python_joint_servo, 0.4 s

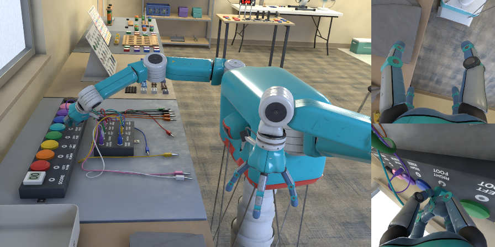R joints 92 36 -98 53 61 -78 9, 695 -353 859, 39 -61 -69, 82 56 -4, 8, tips 0 -6 125, -12 0 96, 0 15 123, 18 0 76. L joints 94 129 -68 131 -59 100 -94, 233 459 1025, 0 0 -100, -50 -87 0, 126, tips 0 73 123, 73 0 123, 0 -73 123, -73 0 123. Torso joints 342. Base. Camera 577 1105 1506, -22 -89 -41, -98 21 6
right.servo_j([1.606, 0.633, -1.710, 0.923, 1.063, -1.353, 0.163])
right.gripper.move(0.008)
right.move_thumb(0.000, -0.006, 0.125)
right.move_index(-0.012, 0.000, 0.096)
right.move_middle(0.000, 0.015, 0.123)
right.move_ring(0.018, 0.000, 0.076)
left.servo_j([1.645, 2.255, -1.187, 2.292, -1.026, 1.739, -1.636])
left.gripper.move(0.126)
left.move_thumb(0.000, 0.073, 0.123)
left.move_index(0.073, 0.000, 0.123)
left.move_middle(0.000, -0.073, 0.123)
left.move_ring(-0.073, 0.000, 0.123)
torso.move(0.342)
base.move(0.000, 0.000, 0.000)

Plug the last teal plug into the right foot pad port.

right.servo_j([1.600, 0.626, -1.756, 0.939, 1.084, -1.328, 0.201])
right.gripper.move(0.000)
right.move_thumb(0.000, 0.017, 0.109)
right.move_index(-0.018, 0.000, 0.084)
right.move_middle(0.000, -0.009, 0.109)
right.move_ring(0.017, 0.000, 0.080)
left.servo_j([1.644, 2.248, -1.185, 2.289, -1.026, 1.741, -1.631])
